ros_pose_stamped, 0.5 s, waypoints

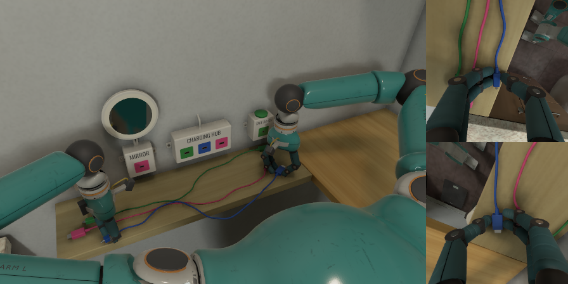R 433 -147 17, -1 -1 -100, 81 59 -2, 18, tips 0 -17 146, 12 17 147, -12 18 147. L 360 332 17, -1 0 -100, -94 -34 1, 10, tips 0 14 146, 12 -14 147, -12 -14 147. Base. Camera -145 229 641, 75 -23 -62, -30 -95 -1
right_pose: {position: {x: 0.4331, y: -0.1468, z: 0.0170}, orientation: {x: -0.453, y: -0.892, z: 0.007, w: 0.004}}
right_gripper: {position: 0.0178}
right_thumb: {thumb_x: 0.0000, thumb_y: -0.0175, thumb_z: 0.1455}
right_index: {index_x: 0.0115, index_y: 0.0174, index_z: 0.1466}
right_middle: {middle_x: -0.0115, middle_y: 0.0175, middle_z: 0.1466}
left_pose: {position: {x: 0.3601, y: 0.3317, z: 0.0170}, orientation: {x: 0.818, y: -0.575, z: -0.004, w: 0.006}}
left_gripper: {position: 0.0103}
left_thumb: {thumb_x: 0.0000, thumb_y: 0.0138, thumb_z: 0.1460}
left_index: {index_x: 0.0115, index_y: -0.0135, index_z: 0.1467}
left_middle: {middle_x: -0.0115, middle_y: -0.0137, middle_z: 0.1468}
base: {forward: 0.0000, left: 0.0000, turn_left: 0.000}

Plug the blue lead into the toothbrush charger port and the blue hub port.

right_pose: {position: {x: 0.4325, y: -0.1474, z: 0.0151}, orientation: {x: -0.449, y: -0.893, z: 0.007, w: 0.003}}
right_gripper: {position: 0.0000}
right_thumb: {thumb_x: 0.0000, thumb_y: 0.0049, thumb_z: 0.1347}
right_index: {index_x: 0.0115, index_y: -0.0004, index_z: 0.1394}
right_middle: {middle_x: -0.0115, middle_y: 0.0000, middle_z: 0.1394}
left_pose: {position: {x: 0.3604, y: 0.3318, z: 0.0155}, orientation: {x: 0.818, y: -0.575, z: -0.006, w: 0.004}}
left_gripper: {position: 0.0000}
left_thumb: {thumb_x: 0.0000, thumb_y: -0.0115, thumb_z: 0.1328}
left_index: {index_x: 0.0115, index_y: 0.0055, index_z: 0.1385}
left_middle: {middle_x: -0.0115, middle_y: 0.0053, middle_z: 0.1385}
base: {forward: -0.0003, left: 0.0001, turn_left: 0.000}
